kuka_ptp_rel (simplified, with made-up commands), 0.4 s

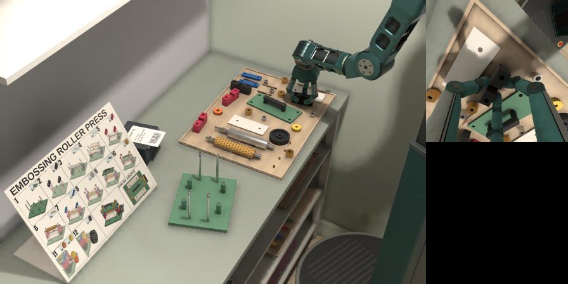R joints -6 9 70 -40 -65 -103, 456 -25 34, 0 0 -100, -52 85 0, 25, tips 0 -23 152, 17 10 150, -17 10 150. Torso joints 845. Base. Camera -704 1307 1303, 59 -48 -65, -62 -79 1

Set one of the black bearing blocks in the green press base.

PTP_REL {A1 0.01, A2 -0.37, A3 1.87, A4 0.44, A5 -1.14, A6 -1.05}
GRIP(9.4)
SET_index({index_x 1.3, index_y 1.0, index_z 0.2})
SET_middle({middle_x -1.1, middle_y 0.9, middle_z 0.1})
